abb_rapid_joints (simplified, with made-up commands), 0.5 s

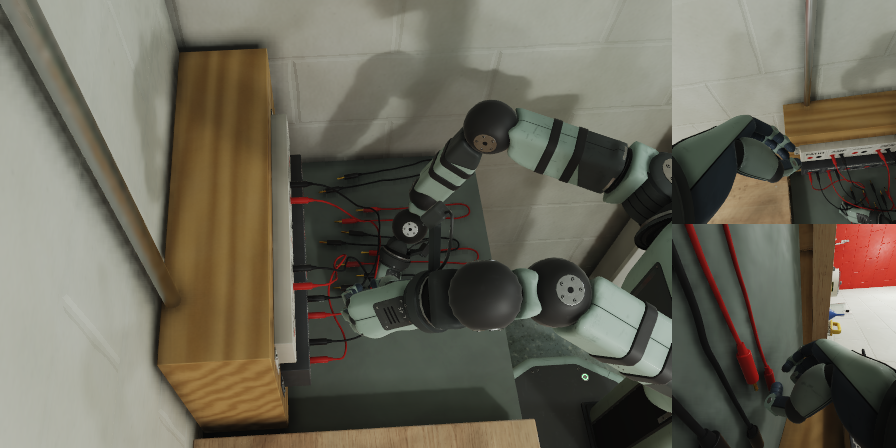R joints 103 25 4 88 -41 -1 -121, 551 -192 17, 57 5 -82, 0 100 5, 9, tips 15 24 90, 15 55 91, 5 37 62, -8 34 56. L joints 154 -1 33 49 30 -62 29, 585 26 587, 4 -61 -79, -92 -33 20, 9, tips 13 -29 105, 18 -50 105, 3 -50 105, -10 -51 102. Torso joints 751. Base. Camera 639 380 1363, -2 -50 -87, -100 6 -1
T_ROB_R: MoveAbsJ [103.0,25.5,3.6,88.1,-41.4,-1.4,-120.6], v10, fine, tool0;
T_ROB_R: g_MoveTo 9.4;
T_ROB_R: Set_thumb [14.6,24.0,90.3];
T_ROB_R: Set_index [14.7,55.4,91.2];
T_ROB_R: Set_middle [5.3,36.5,62.3];
T_ROB_R: Set_ring [-8.2,33.7,55.6];
T_ROB_L: MoveAbsJ [153.7,-1.0,33.4,49.1,30.1,-62.5,29.1], v10, fine, tool0;
T_ROB_L: g_MoveTo 8.5;
T_ROB_L: Set_thumb [12.8,-28.8,104.5];
T_ROB_L: Set_index [17.7,-50.0,105.1];
T_ROB_L: Set_middle [3.5,-49.8,105.2];
T_ROB_L: Set_ring [-10.5,-50.6,102.3];
Set_torso [751.4];
Set_base [0.0,0.0,0.0];

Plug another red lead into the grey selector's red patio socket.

T_ROB_R: MoveAbsJ [101.9,25.5,3.8,87.1,-41.6,-1.4,-120.6], v10, fine, tool0;
T_ROB_R: Set_thumb [14.6,23.8,90.4];
T_ROB_R: Set_index [14.6,55.7,91.0];
T_ROB_R: Set_middle [4.5,36.5,62.4];
T_ROB_R: Set_ring [-8.2,33.4,55.8];
T_ROB_L: MoveAbsJ [153.7,-1.0,33.4,49.1,30.0,-62.5,29.1], v10, fine, tool0;
T_ROB_L: g_MoveTo 8.9;
T_ROB_L: Set_thumb [12.8,-28.4,104.6];
T_ROB_L: Set_index [17.6,-50.6,105.5];
T_ROB_L: Set_middle [3.5,-50.0,105.3];
T_ROB_L: Set_ring [-10.5,-51.2,102.3];
Set_base [0.1,0.0,0.0];
